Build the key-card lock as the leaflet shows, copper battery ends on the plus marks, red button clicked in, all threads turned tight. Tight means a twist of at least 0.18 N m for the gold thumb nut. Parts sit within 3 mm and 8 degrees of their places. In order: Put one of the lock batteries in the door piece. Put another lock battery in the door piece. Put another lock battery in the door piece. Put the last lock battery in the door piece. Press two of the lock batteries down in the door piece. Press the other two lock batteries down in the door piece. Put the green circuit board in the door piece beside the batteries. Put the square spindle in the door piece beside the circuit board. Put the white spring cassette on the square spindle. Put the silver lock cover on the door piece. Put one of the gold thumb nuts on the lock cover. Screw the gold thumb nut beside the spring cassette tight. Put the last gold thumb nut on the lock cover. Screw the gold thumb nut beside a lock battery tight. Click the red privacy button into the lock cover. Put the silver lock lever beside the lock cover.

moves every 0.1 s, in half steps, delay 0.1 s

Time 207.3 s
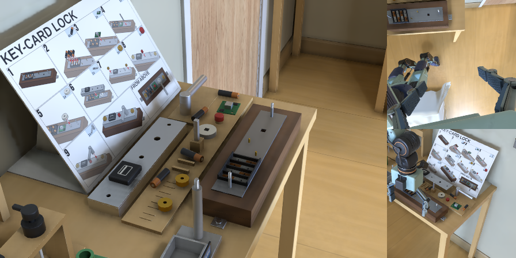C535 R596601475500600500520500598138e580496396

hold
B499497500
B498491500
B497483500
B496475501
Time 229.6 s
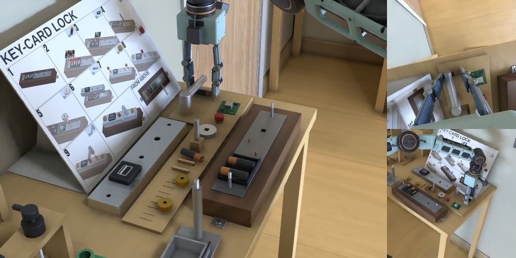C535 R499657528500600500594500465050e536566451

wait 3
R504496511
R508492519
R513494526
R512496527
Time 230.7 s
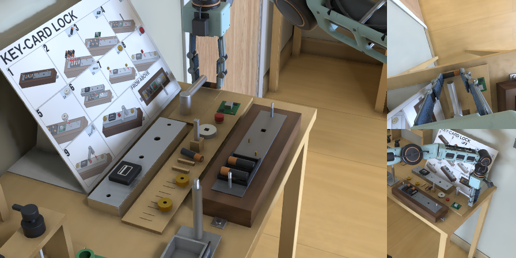C535 R502656535500600500594500465050e544578458

hold
hold
R500480500
R500458500
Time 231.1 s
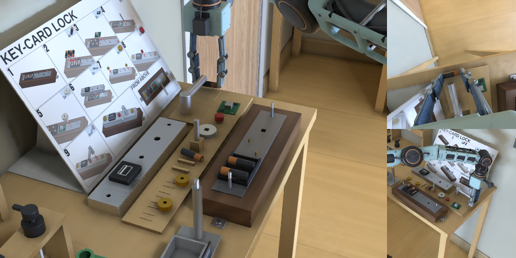C535 R502655535500600500593500464050e544577458

R501434493
R503426487
R505438471e468410457
R509460456
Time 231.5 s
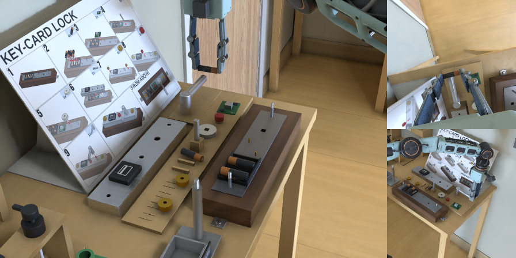C535 R503641533499600500594501465050e540562453

R510470442500502500500
R515484420
R520496404
R523500388500502497500
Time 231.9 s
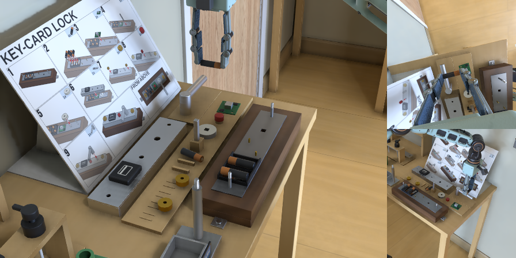C535 R505637518499600501593502464050e534539436

R525500382
R526502377497502498500
R524502379497504498500
R526502377e511440419
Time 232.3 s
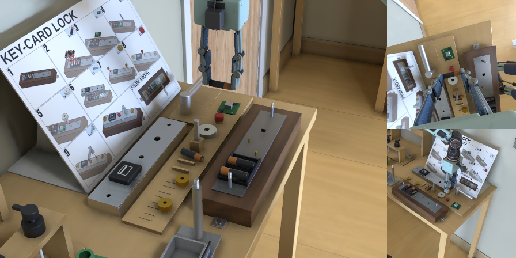C535 R510637493499600501593501463050e535521417

R524500379497502498500
R523502378
R524502386498502499500
R520502401498502499500
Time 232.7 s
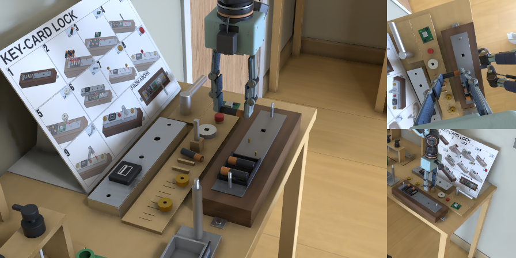C535 R515637466499600501592501461050e541510400

R515508423
R509526451
R505538471
R502532488
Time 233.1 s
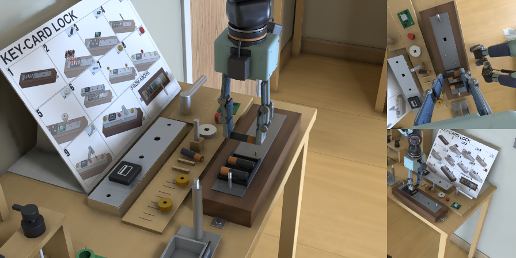C535 R518640451500600500592500461050e542508396

R500520497
R500508500
R500502500
hold
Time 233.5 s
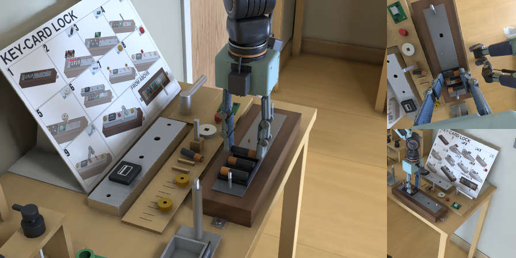C535 R518644450500600500592500461050e541509397

hold
R500504500
R500508500
R499512502
R500512503500502500500
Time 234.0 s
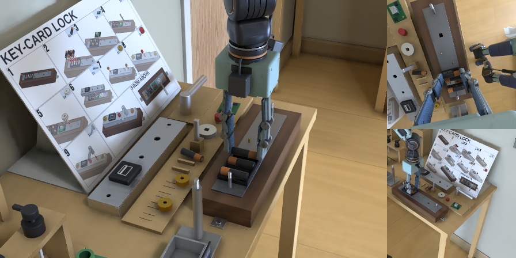C535 R518646450500600500592500461050e540509397

R502512501
R500512500500500500510
R501510498498500499507
hold
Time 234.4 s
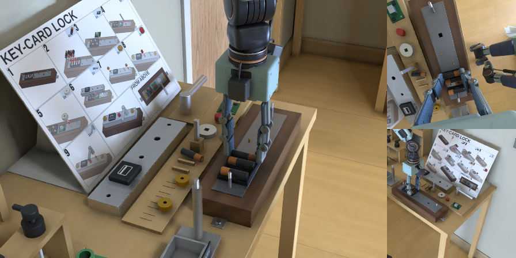C535 R518648451500600500592500460053e539511398

R500502500500500500500
hold
R500498500
R500494500
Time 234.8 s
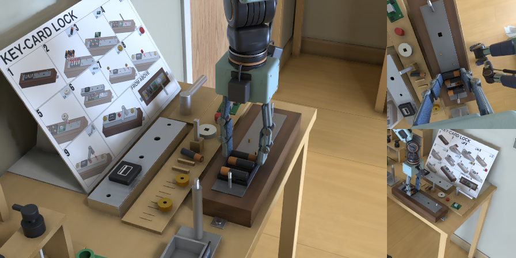C535 R519648450500600500592500460056e539510398

R500494500
hold
hold
hold
R497482500
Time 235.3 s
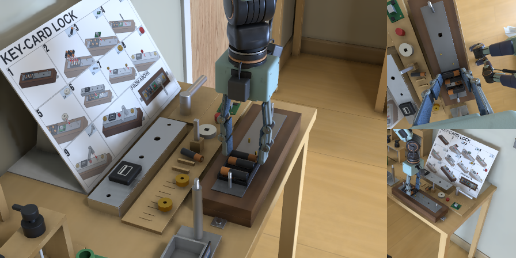C535 R519647450500600500592500460057e539510398

R492468504500500500508
R475474516500506500500
R458490528500510500500
R434502542500516500500
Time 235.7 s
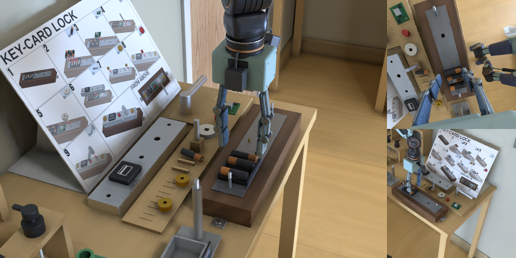C535 R515642453500600500590500457065e538510397

R422510550500522500500
R422512548500522500500
R432516541502520501500
R454526530502514501500
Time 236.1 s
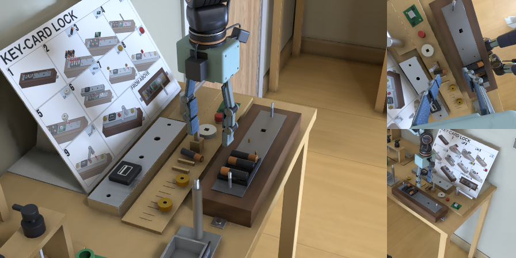C535 R499644463501600499583499445065e528522401

R472540519502508501500
R488536508
R497522500
hold
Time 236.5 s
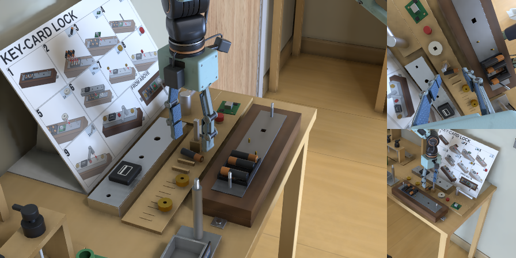C535 R493651466501600500580499440065e523528404

hold
R500500500
hold
R500504500
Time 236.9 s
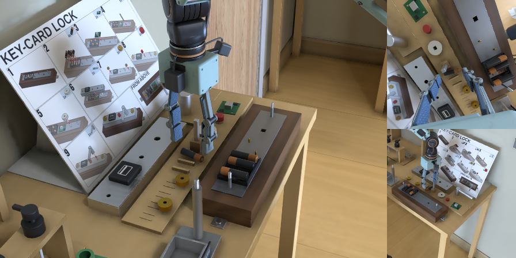C535 R493652466500600500580500440065e524528404

R500516500e493512499
R500528500e489518504
R500526500e491514505
R500518500e493510505
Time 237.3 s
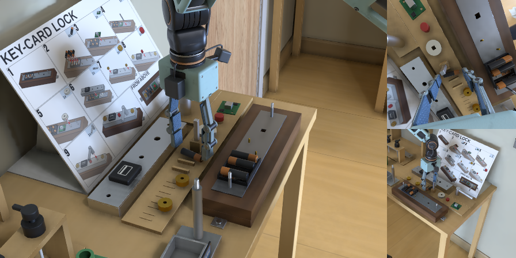C535 R493656466500600500580500440065e522530405

R501510498
hold
hold
R500500500500500500480
hold
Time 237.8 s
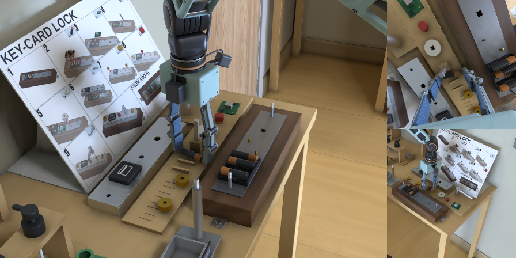C535 R494658466500600500580500440065e521531405

hold
hold
hold
hold
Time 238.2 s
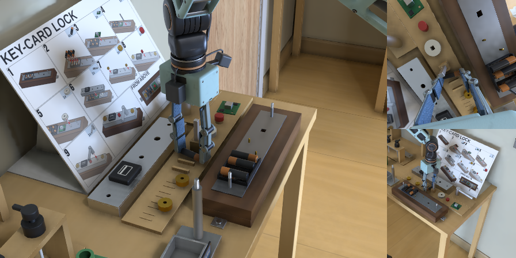C535 R494658466500600500580500440050e521531405

R500500500500500500493
R500500500500500500504
hold
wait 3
R498484499
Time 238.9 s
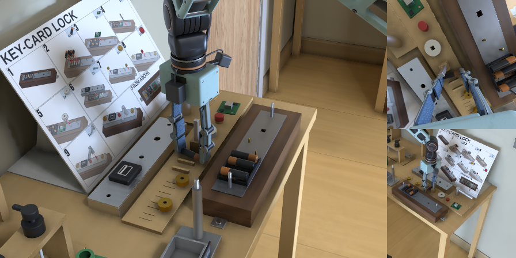C535 R494658466500600500580500440050e521531405

R501466498
R506450492500498500500
R515446484500494500500
R528454468500490500500
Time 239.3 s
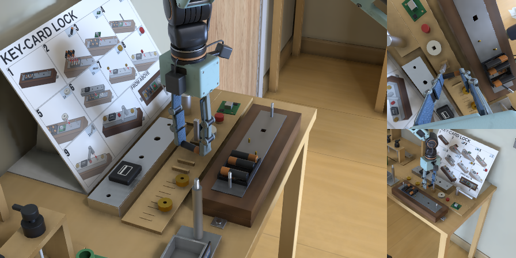C535 R494650465500600500581500441050e526524401

R542470454498486499500
R554476441498482499500
R561478433498480499500
R558480436498482499500
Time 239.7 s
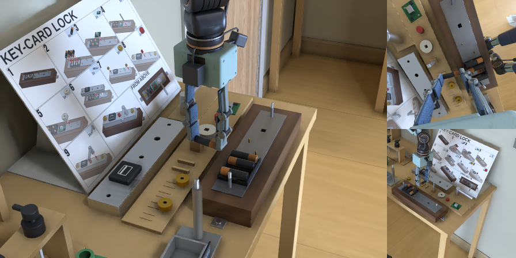C535 R504643454499600500587501451050e536512394

R549486444498484499500
R537504460498490499500
R523518475
R509520489
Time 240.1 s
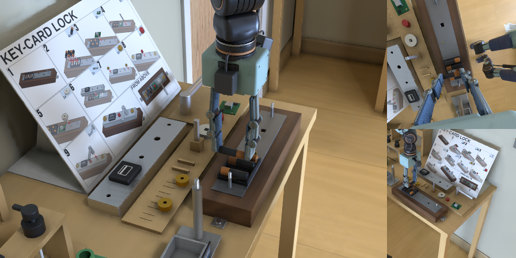C535 R514641443499600500592501460050e542507391

R502516497
R500510500
hold
R500500500
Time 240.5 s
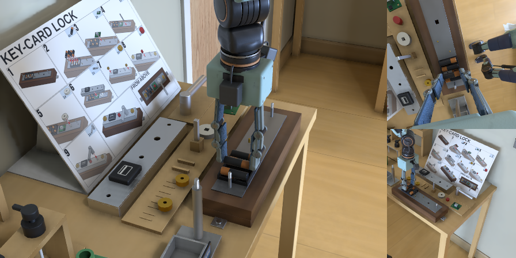C535 R515644442500600500592500460050e541508392

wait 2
R500502500500498500500
R500504500
R500508500
R500512500
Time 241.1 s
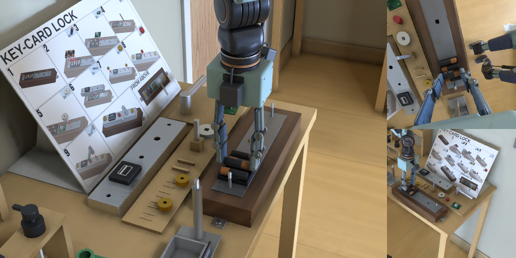C535 R515645442500600500592500460050e541508392

R500514500
R500514500500500500510
R500508500500500500507
hold
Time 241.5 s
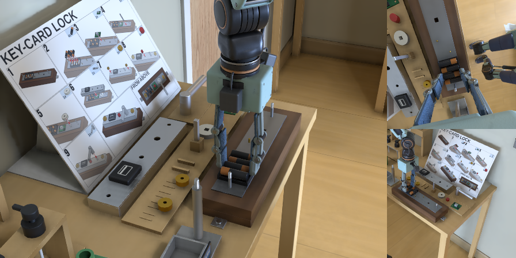C535 R515648442500600500592500460055e539509393

hold
R500500500
R500496500
R500492500
R500492500
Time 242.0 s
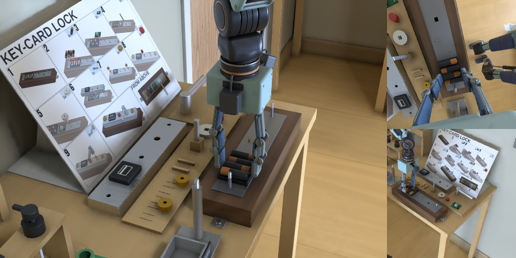C535 R515647442500600500592500460057e540509393

hold
hold
hold
R500490500
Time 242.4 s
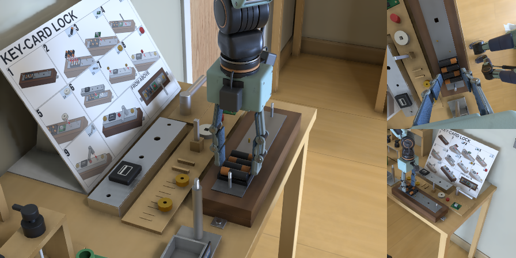C535 R515647442500600500592500460057e540509393

R498482499500500500465
R496486492
R494496485
R496500489
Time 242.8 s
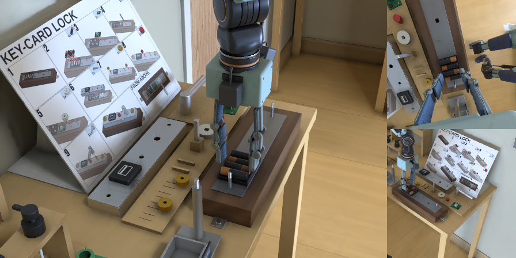C535 R514644441500600500592500460037e542507391

R498502496
R500514500
R500526500
R500532500
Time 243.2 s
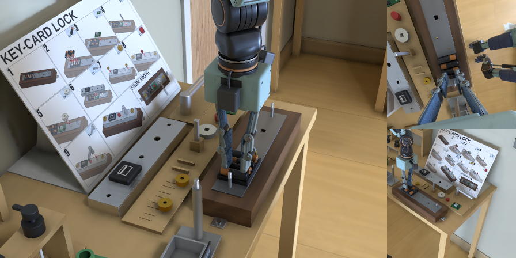C535 R514646440500600500592500460022e540508391

R500536500
R501532498
R496502502
hold
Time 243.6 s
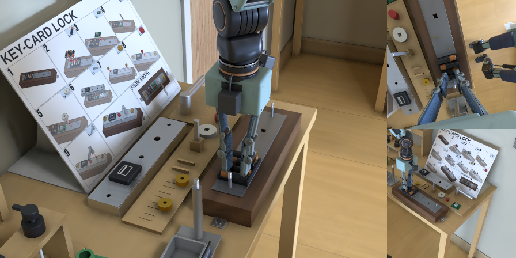C535 R514647440500600500592500461022e540509392

hold
hold
hold
R503488502
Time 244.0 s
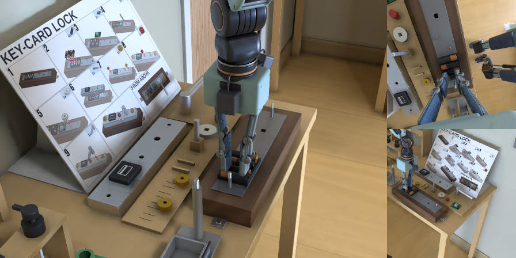C535 R513647440500600500592500461022e540509392

R508476509
R513478523
R517492536
R515508535
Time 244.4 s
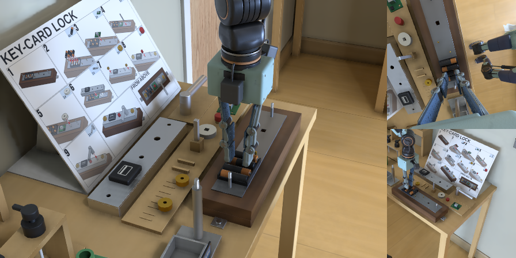C535 R516643445500600500592500460022e542508393

R513516526
R507522513
R501524506
R500530500
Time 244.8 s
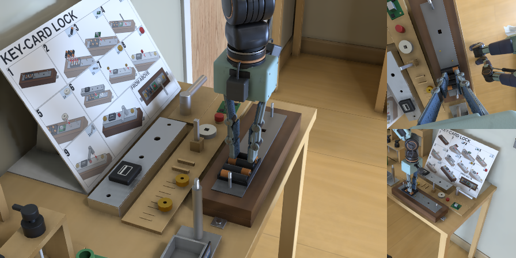C535 R518646448500600500592500460022e540509397

R500538500
R498534499
R496502502
R496502502
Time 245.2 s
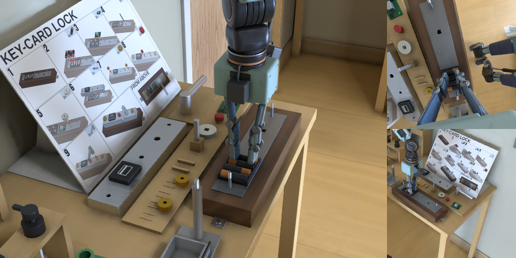C535 R518647449500600500592500460021e540510397

hold
hold
hold
R500486500
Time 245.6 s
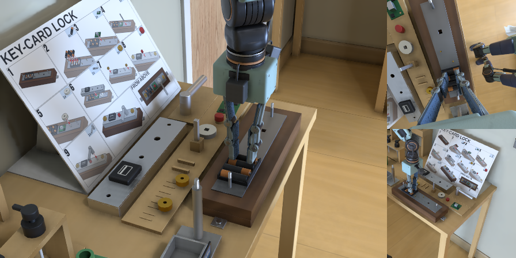C535 R517647449500600500592500460022e540510397

R500470503500500500506
R499466520
R498474542
R495492565500498500500
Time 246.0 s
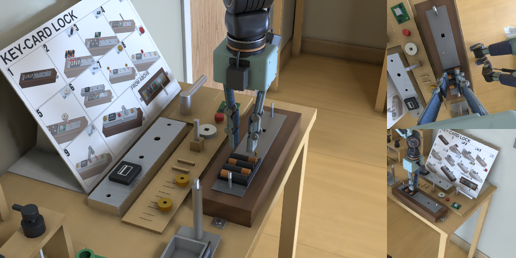C535 R517641453500600500592500460022e542508397

R495504583500496500500
R496512599500494500500
R494512610500494500500
R493512615502494501500
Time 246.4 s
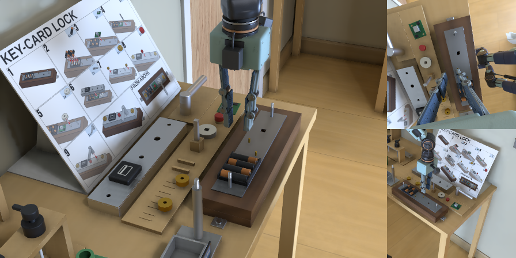C535 R516642474500600499593500464028e537516411

R493512615502494501500
R495512613502496501500
R494512607502496501500
R494512595502496501500
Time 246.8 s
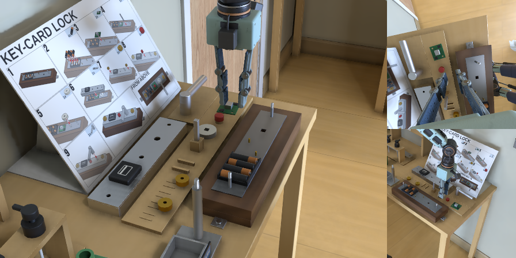C535 R515645499500600499595500468028e534529428

R495512577502496501500
R496520553
R497530533
R498528516
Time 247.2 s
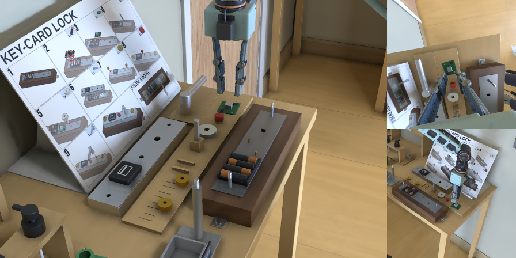C535 R514650512500600499595500469028e535540438

R499520504
hold
hold
R500500500
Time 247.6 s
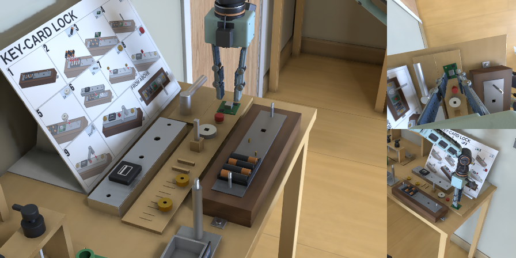C535 R514652513500600500595500469028e535541438

hold
R500502500
R500514500
R500526500
R500528500
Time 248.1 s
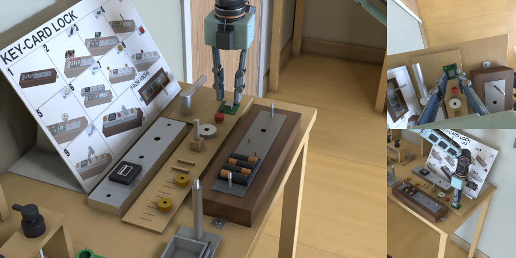C535 R514655513500600500595500469028e534543439

R499520502
R498510499
R498502499
hold
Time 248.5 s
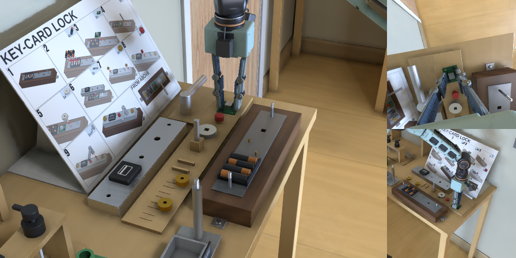C535 R514658513500600500595500469028e534544440

R500500500502500501483
hold
hold
hold
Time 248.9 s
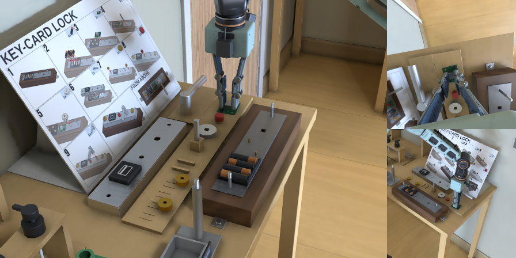C535 R514658512499600500595501469016e534543439

hold
R500500500500500500494
hold
hold
